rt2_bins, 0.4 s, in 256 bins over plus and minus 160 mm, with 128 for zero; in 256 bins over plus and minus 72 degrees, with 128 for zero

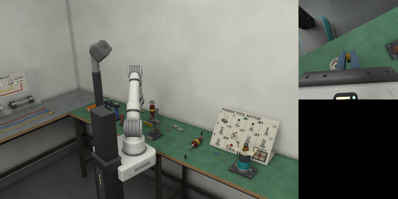R 309 394 863, -40 9 -91, 21 98 0, 12. Base. Camera -795 -1213 1899, 59 71 -38, 77 -64 -3

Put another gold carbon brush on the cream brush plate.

0 149 60 149 127 127 101 255 128 128 128
